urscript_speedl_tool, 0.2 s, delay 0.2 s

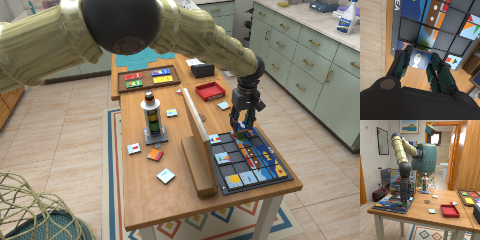R 199 580 670, -1 100 0, -98 -1 -20, 45. Base. Camera 653, -4 63 77, 100 6 0

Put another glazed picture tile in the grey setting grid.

speedl(in_tool([0.069, -0.060, 0.047, -0.01, 0.01, -0.04]), a=5)
rq_move(186)
set_base([0.000, 0.000, 0.00])
